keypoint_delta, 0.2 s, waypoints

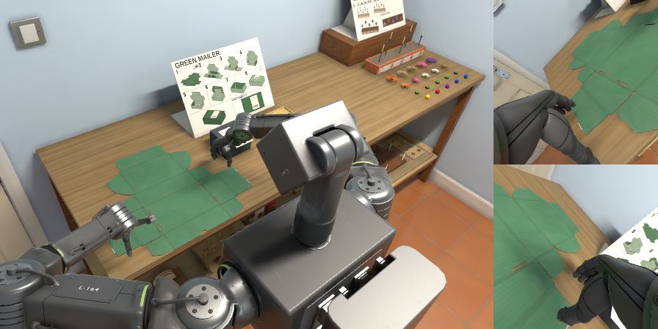R -39 905 1014, 6 100 -5, -74 8 67, 55, tips 13 5 104, 18 73 105, 3 73 105, -10 73 102, -23 78 91. L -298 901 655, 4 100 -7, 55 -8 -83, 81, tips 13 10 103, 18 -89 104, 3 -90 105, -11 -90 102, -24 -88 86. Base. Camera 1770, 4 67 74, 100 -5 0

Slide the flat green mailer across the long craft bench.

R491528508497497505528500477t501512499i500493499m500495499r500496500l500493502 L476515555500499499502499501 B500500500
